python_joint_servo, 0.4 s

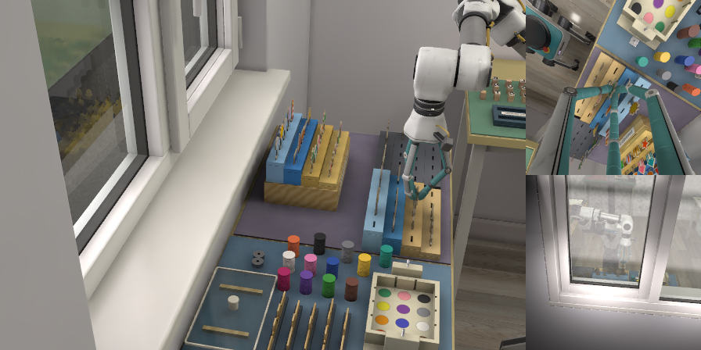R joints 150 4 -93 100 127 -84 87, 517 159 117, 0 -1 -100, 99 11 0, 0, tips 0 -7 199, 3 3 199, -2 4 198. Torso joints 96. Base. Camera 453 1395 937, 26 -80 -54, -95 -31 0
arm.servo_j([2.624, 0.071, -1.626, 1.754, 2.219, -1.471, 1.521])
arm.gripper.move(0.000)
arm.move_thumb(0.000, -0.007, 0.199)
arm.move_index(0.003, 0.003, 0.199)
arm.move_middle(-0.002, 0.004, 0.198)
torso.move(0.096)
base.move(0.000, 0.000, 0.000)

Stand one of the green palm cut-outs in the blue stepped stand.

arm.servo_j([2.574, 0.036, -1.664, 1.795, 2.154, -1.391, 1.569])
arm.gripper.move(0.009)
arm.move_thumb(0.000, 0.006, 0.194)
arm.move_index(-0.011, -0.009, 0.191)
arm.move_middle(0.012, -0.007, 0.192)
